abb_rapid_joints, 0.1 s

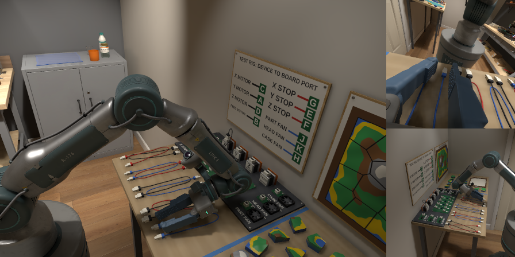R joints -8 48 92 -6 108 -7, 404 29 34, -90 -23 -37, -27 96 5, 29. Torso joints 70. Base. Camera 431 -500 628, 9 87 -49, 100 -8 5
MoveAbsJ [-8.3,47.8,92.0,-6.2,108.0,-7.1], vmax, fine, tool0;
g_MoveTo 29.0;
Set_torso [69.8];
Set_base [0.0,0.0,0.0];

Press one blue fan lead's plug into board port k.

MoveAbsJ [-8.3,47.7,92.3,-6.2,107.5,-7.0], vmax, fine, tool0;
Set_base [0.0,0.1,0.0];
